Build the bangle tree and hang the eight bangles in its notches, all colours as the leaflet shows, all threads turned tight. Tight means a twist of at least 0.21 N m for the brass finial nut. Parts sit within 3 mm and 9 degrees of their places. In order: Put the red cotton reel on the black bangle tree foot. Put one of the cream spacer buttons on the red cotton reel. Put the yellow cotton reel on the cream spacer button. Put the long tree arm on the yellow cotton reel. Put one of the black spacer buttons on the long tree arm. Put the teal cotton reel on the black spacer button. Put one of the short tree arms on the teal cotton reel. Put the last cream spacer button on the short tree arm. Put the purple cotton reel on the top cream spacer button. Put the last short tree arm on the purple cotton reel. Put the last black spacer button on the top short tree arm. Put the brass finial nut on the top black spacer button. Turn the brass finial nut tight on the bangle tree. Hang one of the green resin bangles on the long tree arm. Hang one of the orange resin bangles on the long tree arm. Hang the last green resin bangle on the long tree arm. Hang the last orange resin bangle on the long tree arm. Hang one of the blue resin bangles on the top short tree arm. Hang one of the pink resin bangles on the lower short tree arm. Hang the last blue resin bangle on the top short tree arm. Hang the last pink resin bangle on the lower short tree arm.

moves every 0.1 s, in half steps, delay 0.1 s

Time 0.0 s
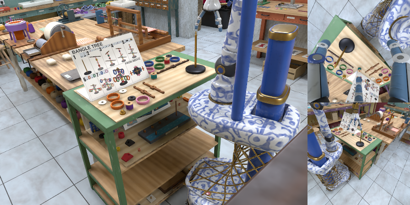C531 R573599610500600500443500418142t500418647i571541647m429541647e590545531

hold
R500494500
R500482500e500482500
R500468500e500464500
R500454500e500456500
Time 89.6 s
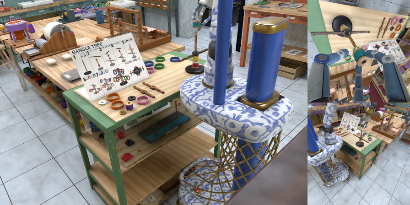C531 R559599637456589488414454477046t500463646i524513648m476514648e574528566

R500536500
R500532500
R500530500
R500534500
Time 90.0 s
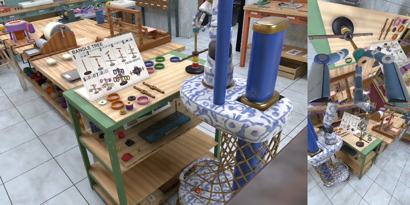C531 R559607637456589488414454477046t500463646i524513648m476514648e574529568

R500548500
R500564500
R500574500
R500578500
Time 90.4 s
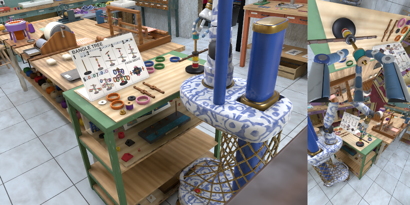C531 R559618637456589488414454477046t500463646i524513648m476514648e574530571

R500572500
R500560500
R500542500
R501526498
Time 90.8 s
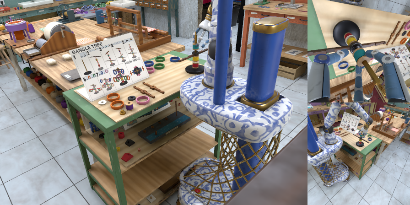C531 R559633637456589487414454477046t500463646i524513648m476514648e576534578

hold
R500502500
hold
hold
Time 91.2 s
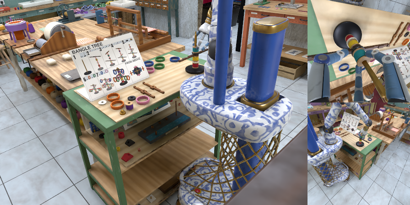C531 R559636637456589488414454477047t500463646i525514648m475514648e576534579

Ri494499498m506499498
Ri498500500m502500500
Rt500499500i501500500m499500500
Rt500498500i501501500m499501500
Rt500497500i501501500m498501500
Rt500497500i502502500m498502500
Rt500497500i503502500m497502500
Rt500499500i504503499m496503499
Rt500501500i506503499m495503499
Rt500503500i504503499
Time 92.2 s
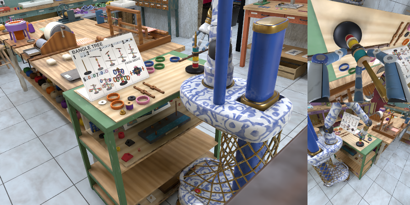C531 R559637637456589488414455477055t500459646i529516648m471516648e576534579

R500496500t500502500i495498499m504498499
R498478499499504497500t500507500i495497500
R497458497496510492500t500510500
R487452489494520487500t500505500i497498500m503498500
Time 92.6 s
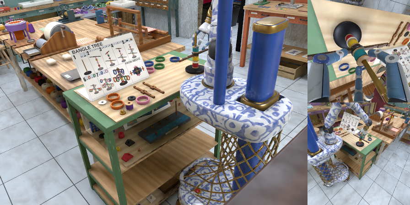C531 R559635637457589488413455478052t500463646i528516647m472516646e576534578

R474456483491528484500t500504500
R464468475489532483500t500505498i491495497m508495498
R460480469491534482500t500502500i499500500m501500500
R455490466491534482500t500504499i494497498m505497498
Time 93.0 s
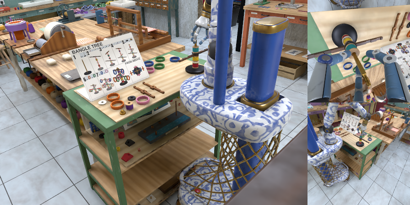C531 R555626634465593490407464498040t500471646i524514646m476514646e571529569

R455496466493534483500t500499501i503502501m497502501
R454504467493534483500
R454508467495534484500t500498501
R454512467495534484500
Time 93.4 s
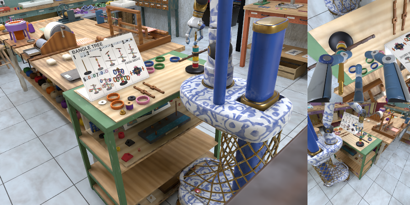C531 R545625626475597493406478524039t500472646i523513646m476514646e566526560

R457518466497534484500
R458524469497536484500
R461528472499536485500
R465536478501536485500
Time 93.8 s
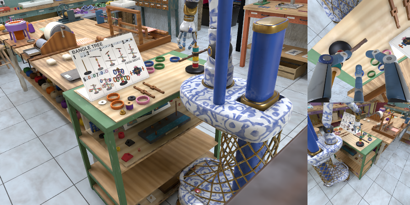C531 R536629620486599496413490548041t500471647i524514646m475514646e563525555

R474544483501534485500
R491548497500534487500
R506550508502532488500
R518546517503520492500
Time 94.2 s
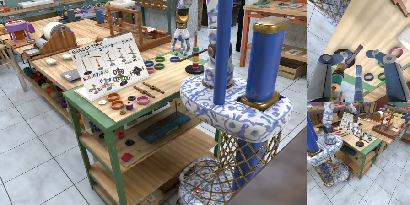C531 R531638617497600499428498569041t500471647i525514646m475515646e559526559

R521538518
R515522511
R505508504
hold
